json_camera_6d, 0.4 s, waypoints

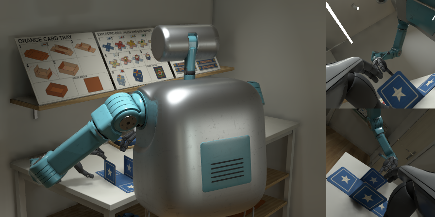R -98 174 1961, -19 97 13, -85 -10 -52, 96, tips 15 -25 116, 21 118 116, 4 119 118. L -257 224 1884, 71 48 52, -53 85 -8, 70, tips 15 -4 124, 21 -89 126, 4 -89 125. Base. Camera 740, 1 -97 -24
{"right": {"position": [-0.098, 0.174, 1.961], "rotation": [0.488, 0.213, -0.846, -0.851, -0.099, -0.516], "gripper": 0.096, "thumb": [0.015, -0.025, 0.116], "index": [0.021, 0.118, 0.116], "middle": [0.004, 0.119, 0.118]}, "left": {"position": [-0.257, 0.224, 1.884], "rotation": [0.474, 0.217, -0.853, -0.526, 0.847, -0.077], "gripper": 0.070, "thumb": [0.015, -0.004, 0.124], "index": [0.021, -0.089, 0.126], "middle": [0.004, -0.089, 0.125]}, "base": [0.000, 0.000, 0.000]}

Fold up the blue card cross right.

{"right": {"position": [-0.176, 0.186, 1.914], "rotation": [0.577, 0.191, -0.794, -0.799, -0.072, -0.597], "gripper": 0.096, "thumb": [0.015, -0.025, 0.116], "index": [0.021, 0.119, 0.116], "middle": [0.004, 0.119, 0.118]}, "left": {"position": [-0.333, 0.235, 1.834], "rotation": [0.473, 0.206, -0.857, -0.522, 0.849, -0.084], "gripper": 0.070, "thumb": [0.015, -0.004, 0.124], "index": [0.021, -0.089, 0.126], "middle": [0.004, -0.090, 0.125]}, "base": [0.000, 0.000, 0.000]}
